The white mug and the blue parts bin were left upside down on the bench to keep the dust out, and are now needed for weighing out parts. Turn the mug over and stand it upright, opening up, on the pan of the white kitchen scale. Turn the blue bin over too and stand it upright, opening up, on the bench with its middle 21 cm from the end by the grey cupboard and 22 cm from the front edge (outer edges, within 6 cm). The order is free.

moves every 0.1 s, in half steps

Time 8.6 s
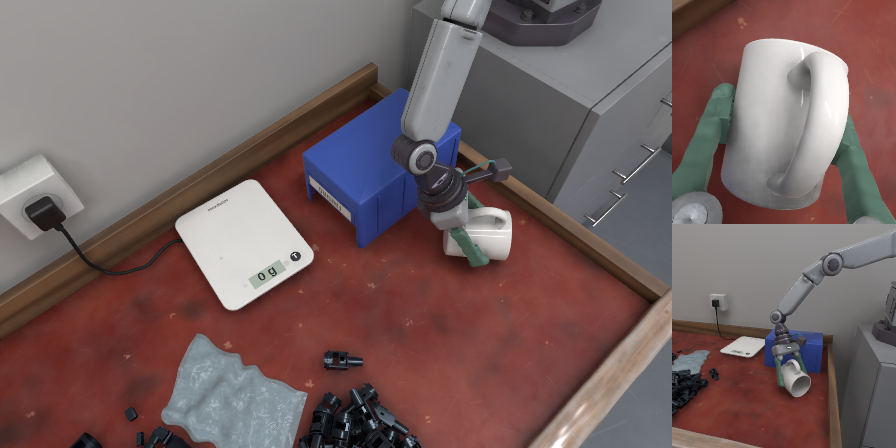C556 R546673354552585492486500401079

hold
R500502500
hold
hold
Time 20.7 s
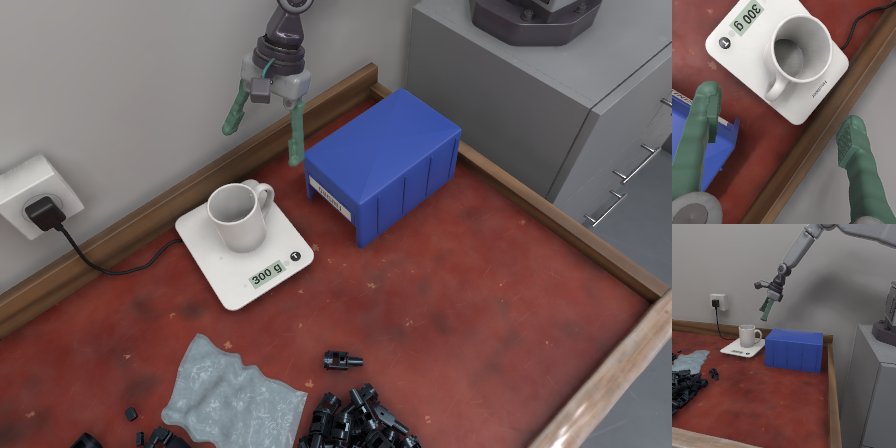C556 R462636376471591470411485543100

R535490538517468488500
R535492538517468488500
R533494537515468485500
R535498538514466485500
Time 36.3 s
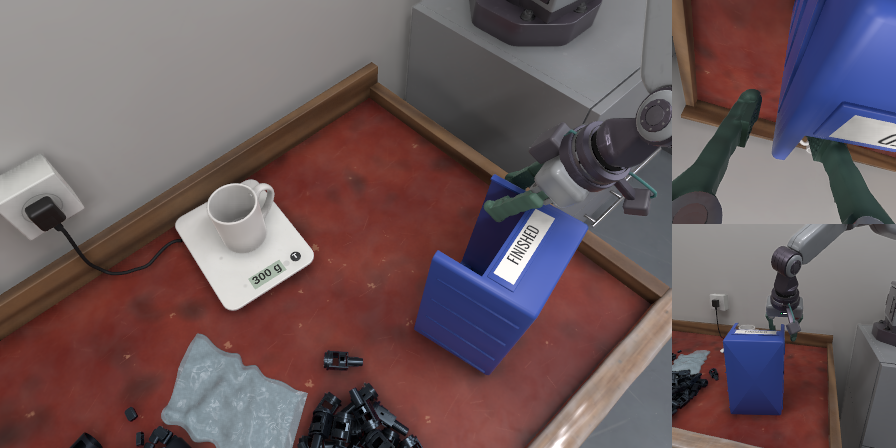C556 R545631343464589527438499421040

R498516502477500470500
R498516504475500469500
R498518504475500469500
R500518502475500469500
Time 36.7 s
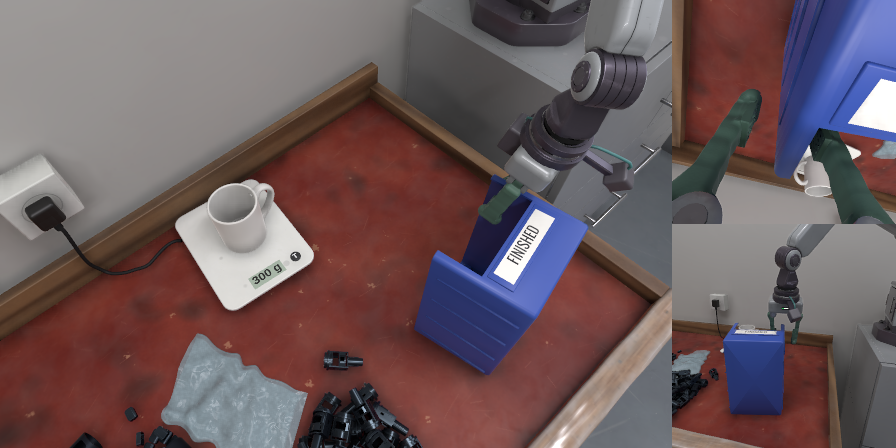C556 R544634344485598510438499422040

R500520502475500467500
R500520502477500468500
R500520500477500470500
R500520500475500469500
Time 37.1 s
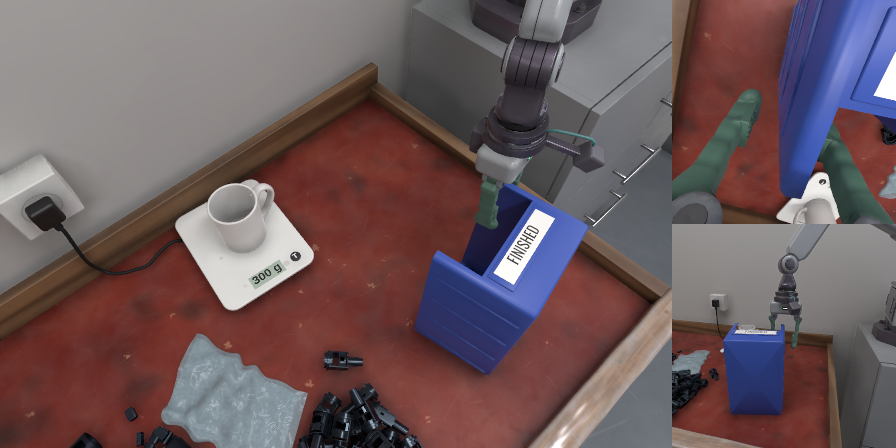C556 R544639344508599491437498422040

R500520500475500469500
R502520500475500469500
R502518498475500467500
R502516498473500467500
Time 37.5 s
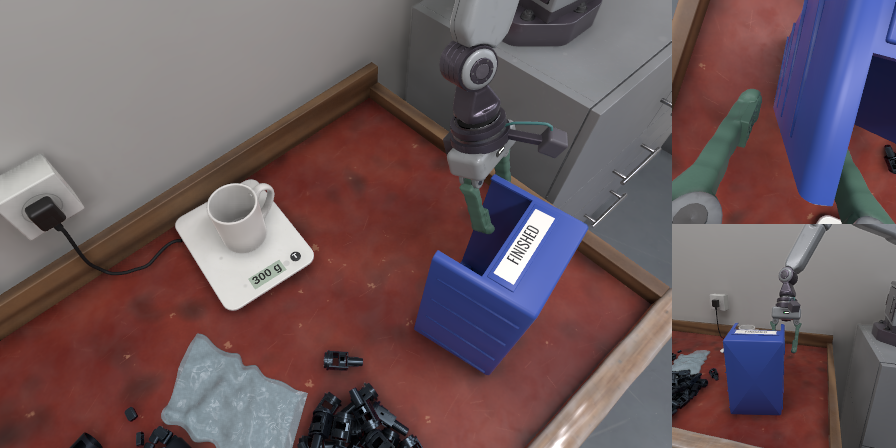C556 R544643345530592474436498423040

R502516496473500469500
R502514496473500471500
R500512496475500469500
R502510496475500469500
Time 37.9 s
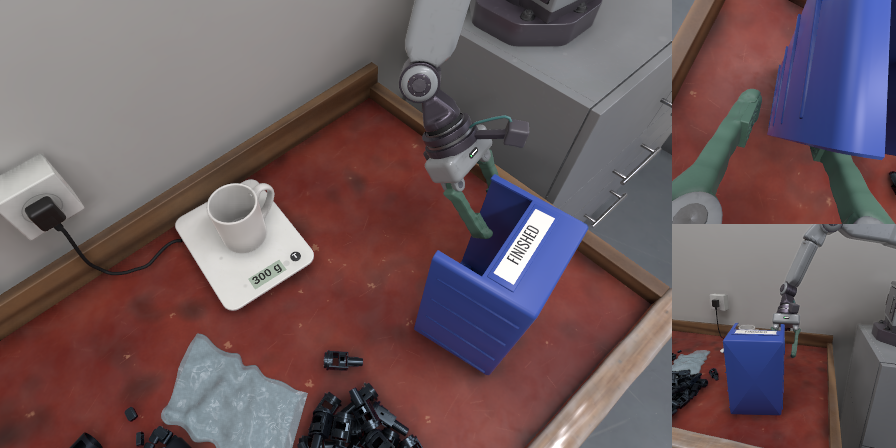C556 R544646344548576457435498424040

R504510496475500469500
R504508496475500469500
R504506496478500474500
R506504497484500480500
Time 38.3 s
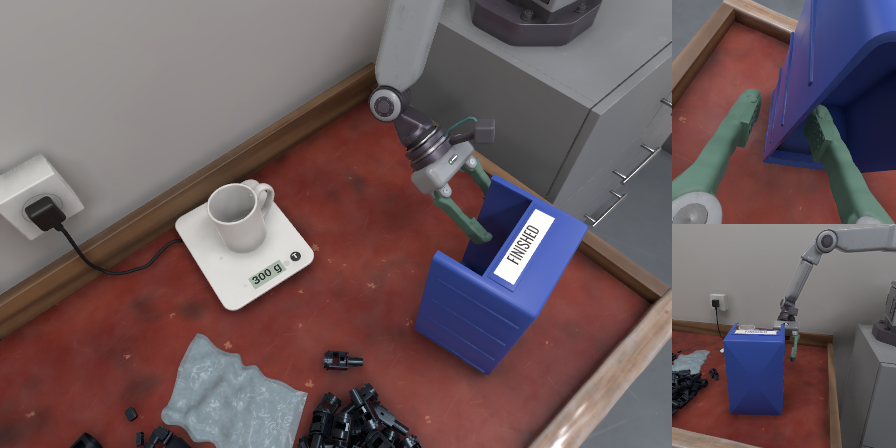C556 R545648343563555445435498424040

R506502497491500489500
R502502498496500496500
hold
R500500500500500500460
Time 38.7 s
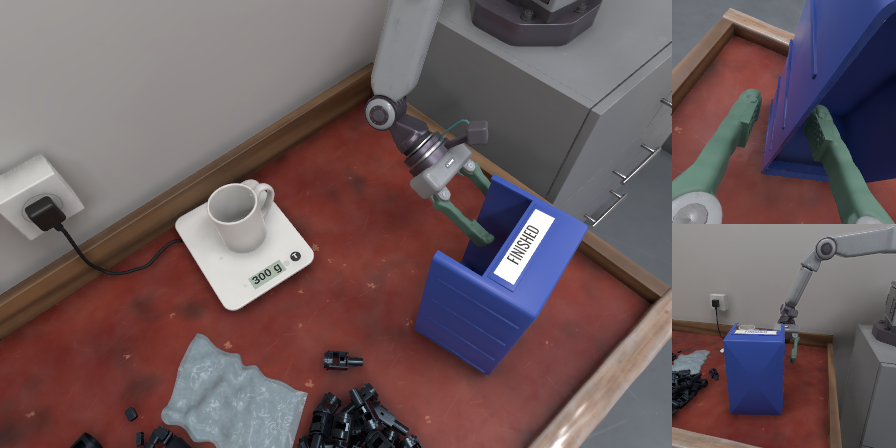C556 R545648343565549442435498424040

hold
hold
hold
hold
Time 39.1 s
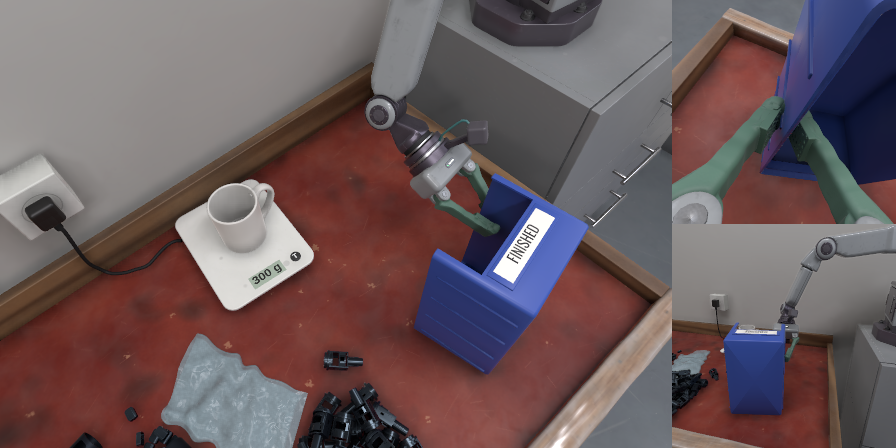C556 R545648343565549442435498424002

hold
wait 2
R502476500505500507500
R504452502511500515500
R506442501516498524500
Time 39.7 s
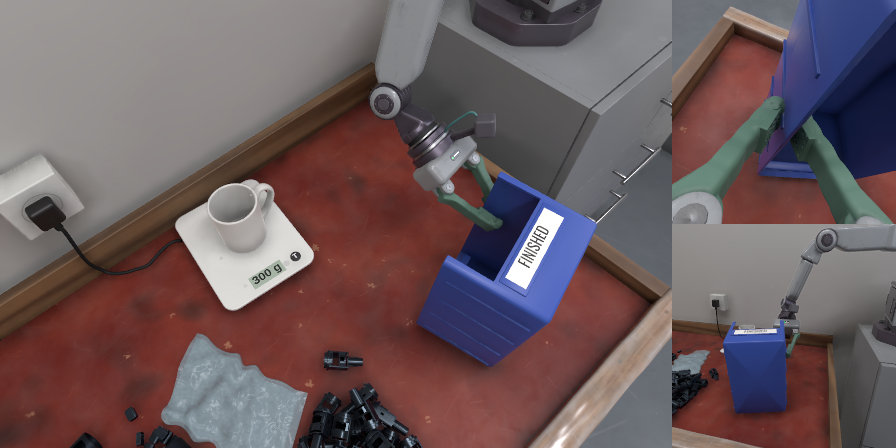C556 R546644343562555444434498425002

R508446501520496526500
R508458501519496528500
R508472501519498530500
R508482501521498530500
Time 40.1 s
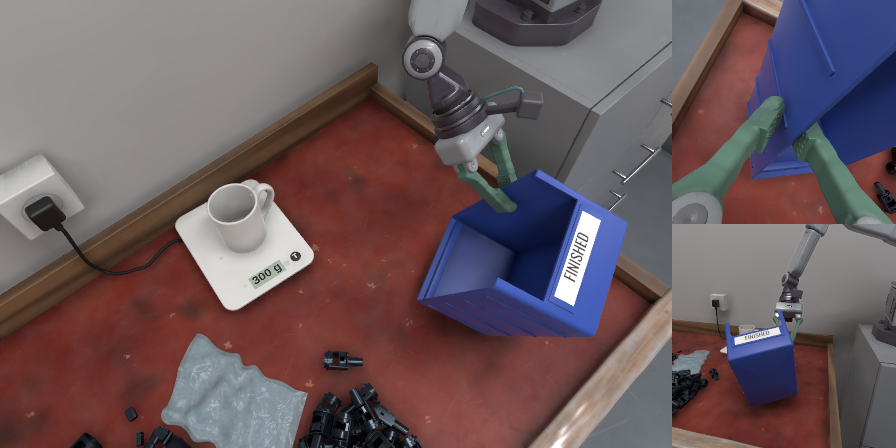C556 R547635343549576457437497423003

R510488501521498528500
R510492499519498528500
R508496499521498530500
R508500499521498530500
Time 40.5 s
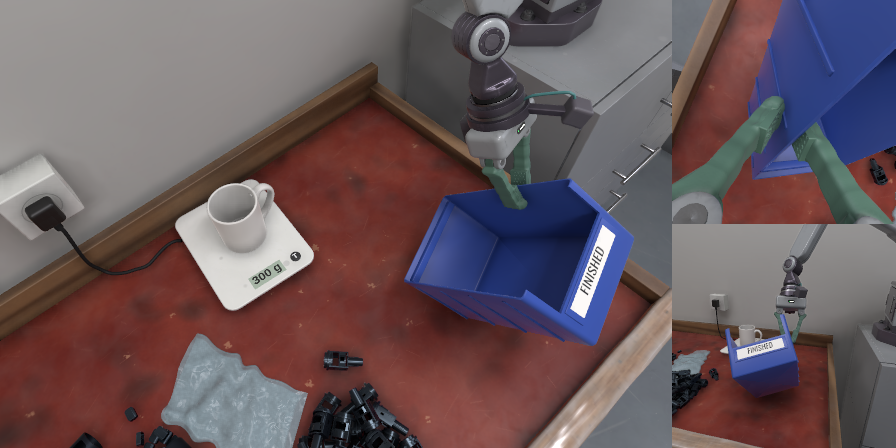C556 R550633344530591472439496421003

R510504499521498530500
R510508499521498530500
R508510499521500532500
R510514499519500532500
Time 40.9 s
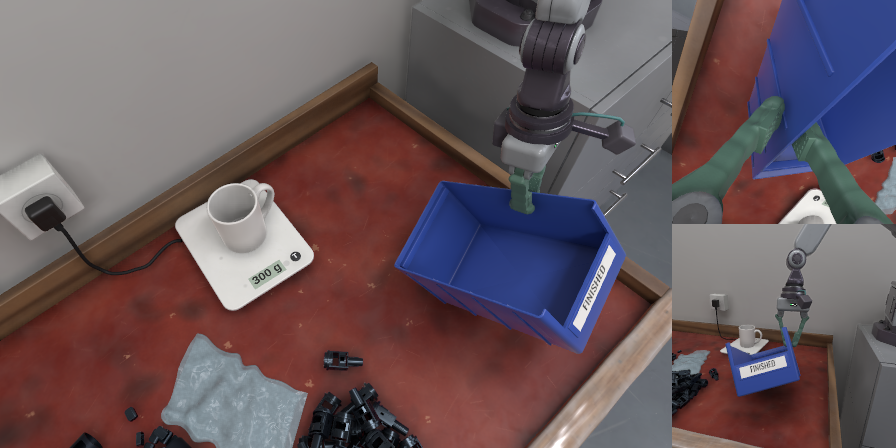C556 R552635343509599489441496419003

R510518499519498532500
R510522497519498530500
R510524497519500532500
R510526497519500532500
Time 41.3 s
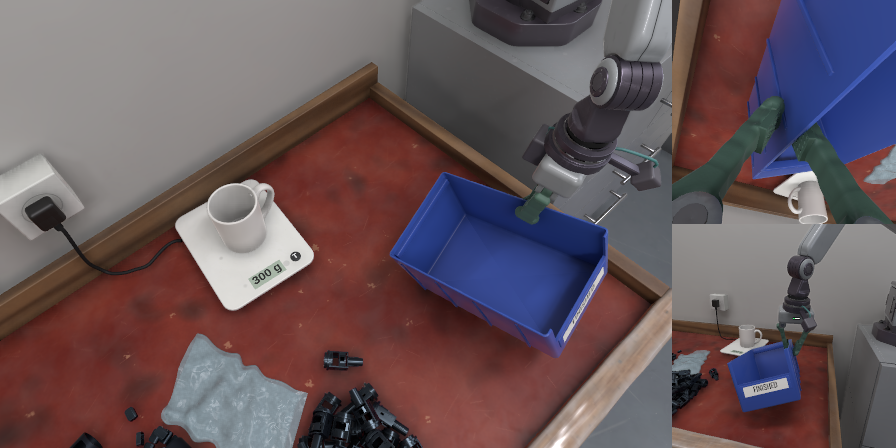C556 R555640343485599506443496418003

R510530497519498532500
R510538497519498532500
R510542497517498530500
R508544497510498521500
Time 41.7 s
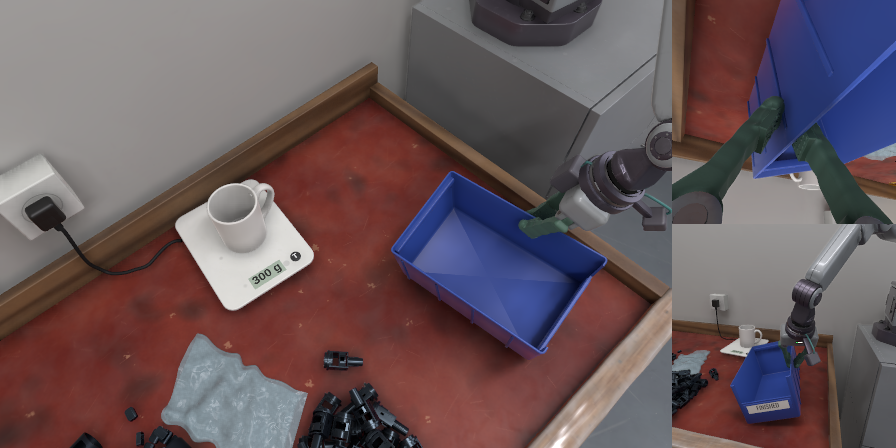C556 R557649343463591521445497417003

R504542496505498511500
R502536498
R500530498
R500518498
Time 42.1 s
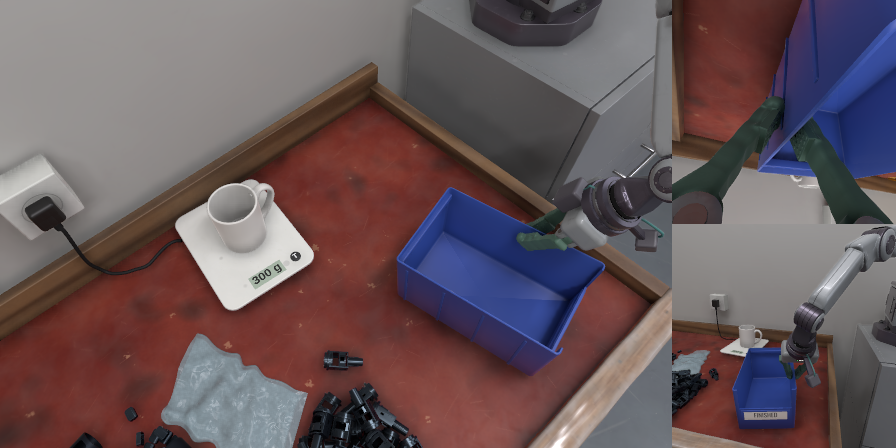C556 R558656343459588523445496417002

hold
hold
hold
R500498500500500500500
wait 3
R500500500500500500534
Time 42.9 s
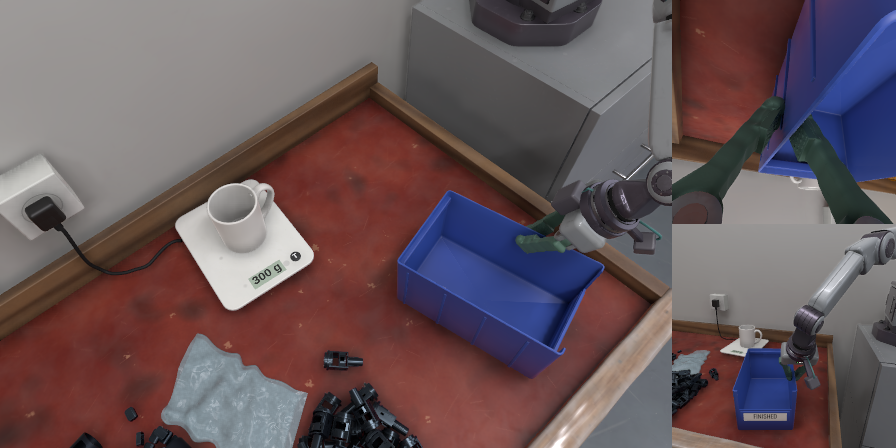C556 R558657343459588523445496417002

hold
hold
hold
hold
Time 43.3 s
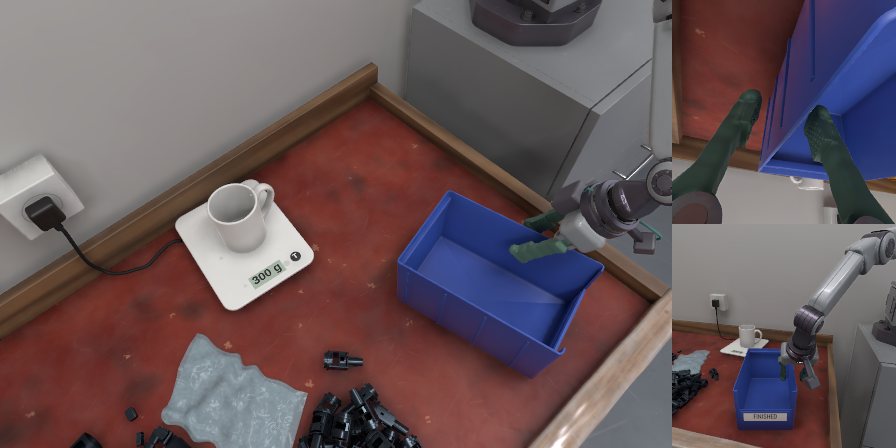C556 R558657343459588523445496417040

hold
R500494500500500500540
R502474500500498500540
R502452498500498500540
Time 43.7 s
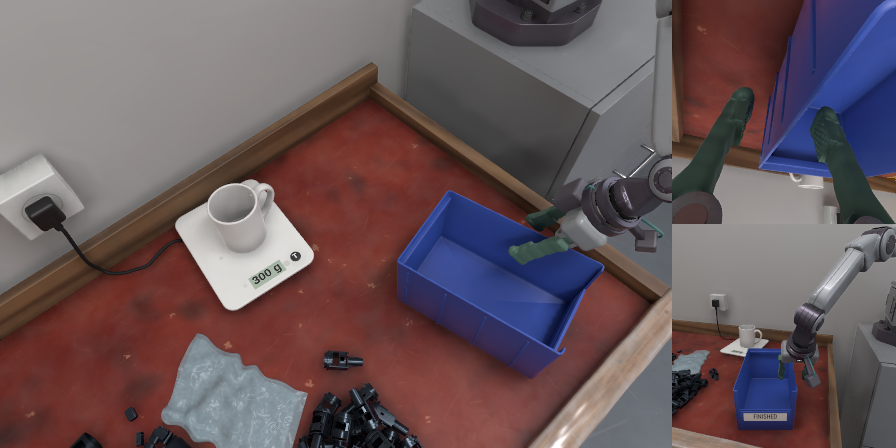C556 R558655343459588523445496416060

R504430496500500500539
R506418497
R506414499
R506424501
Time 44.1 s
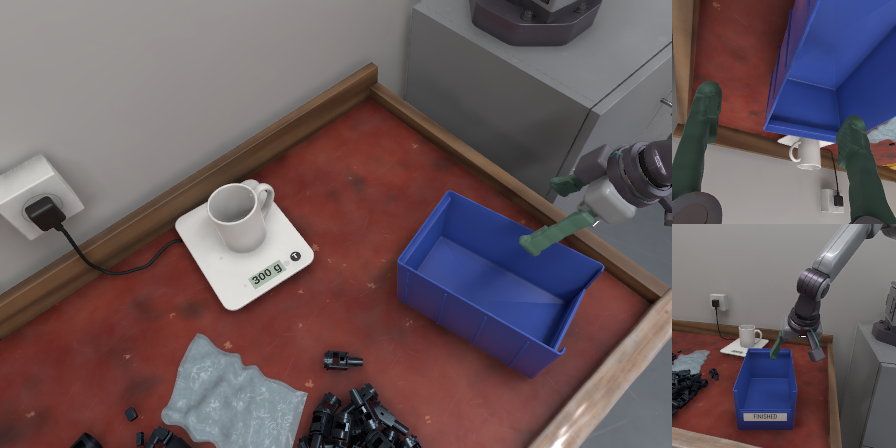C556 R559638342459588522445495416099

R504442498
R502464498
R502484500
hold
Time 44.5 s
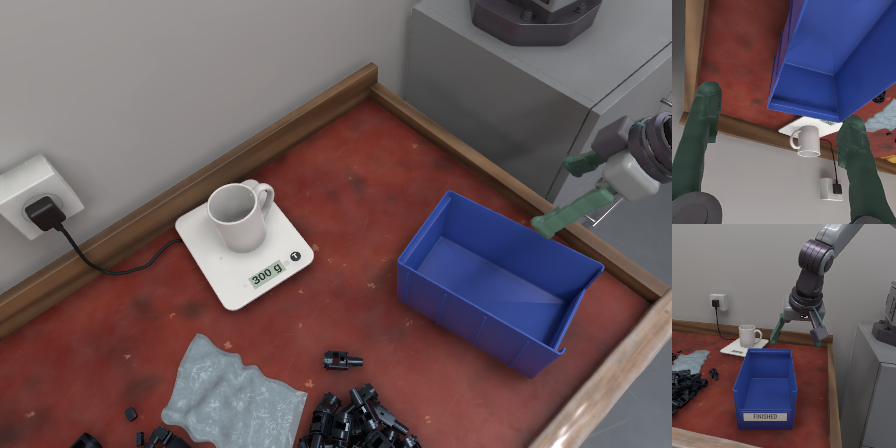C556 R560629342459588522446496416099

hold
hold
hold
hold
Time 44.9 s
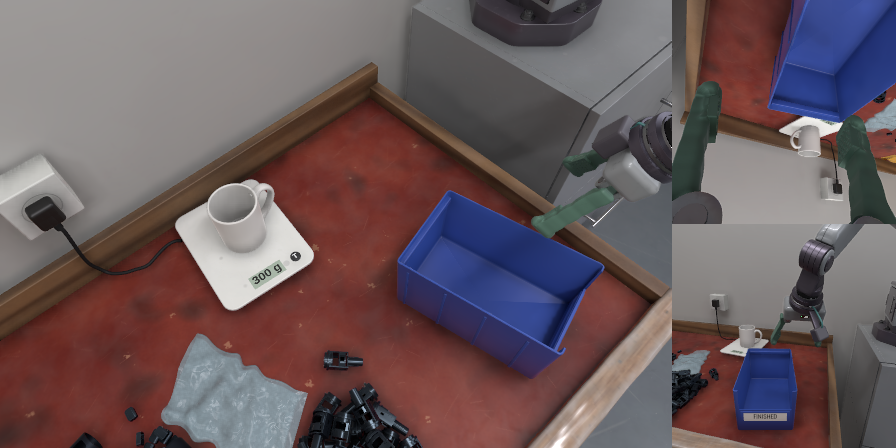C556 R560629342459588523445496416099

hold
hold
hold
hold
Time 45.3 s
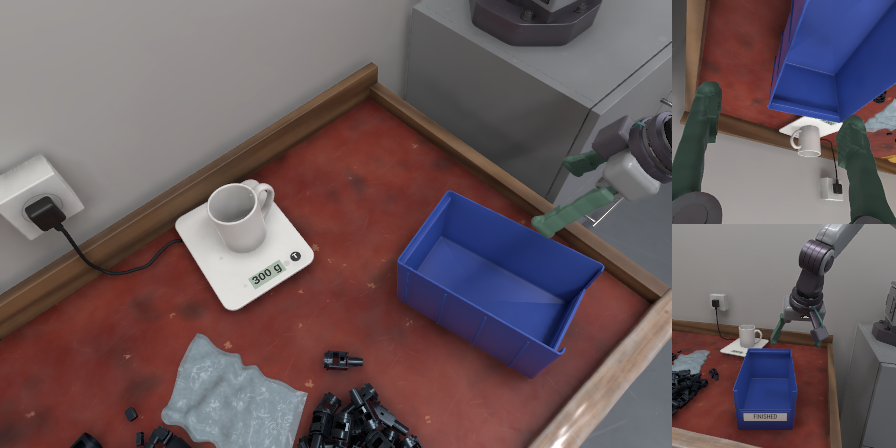C556 R560629342459588523445496416099

done
